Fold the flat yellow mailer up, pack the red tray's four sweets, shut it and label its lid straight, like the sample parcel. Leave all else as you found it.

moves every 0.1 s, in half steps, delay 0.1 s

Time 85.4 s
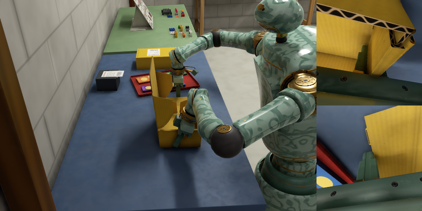C530 R515689605500600502496502400000e570630652 L505687503459591502496500400009e539633430

R499454478522500497500
R500454473526500498500
R499456467528500498500
R498460464528500498500
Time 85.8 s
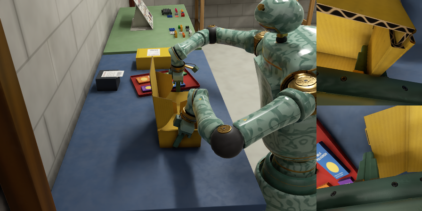C530 R515679601501598521496521402000e562624647 L505687503459591502496500400009e539633430

R498468464526500498500
R498480470518500500500
R499494496498500500500
R502508526478500501500e541534546
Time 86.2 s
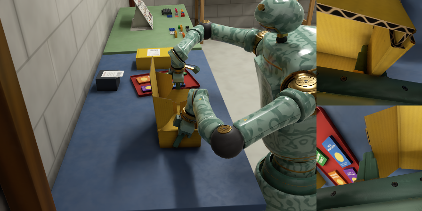C530 R515673596501593537497537407000e552614637 L505687503459591502496500400009e539633430

R502538549466500501500
R502564557464500502500
R501570541464500502500
R500560518466500503500
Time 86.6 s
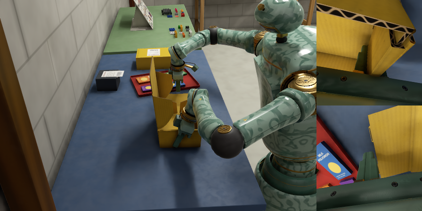C530 R515683606501599513496513401000e564625649 L505687503459591502496500400009e539633430

R499534504480500502500
R500510500
R500500498
hold
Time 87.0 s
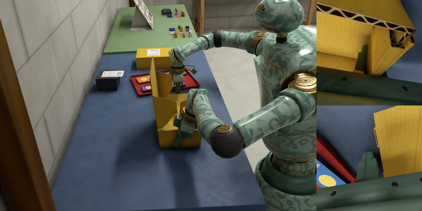C530 R515689607500600500496500400000e571631653 L505687503459591502496500400009e539633430

hold
hold
R501486484499500513500
R500470469500500527500
R501450465501500533500
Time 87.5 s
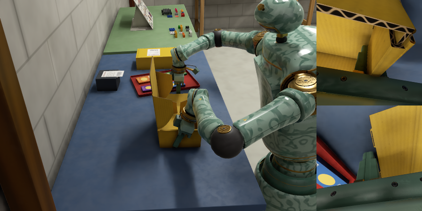C530 R515687604493600500496500400000e572631654 L505687503459591502496500400009e539633430

R498436462501500533500
R498432451500500529500
R497436449502500526515
R498440445501500524500
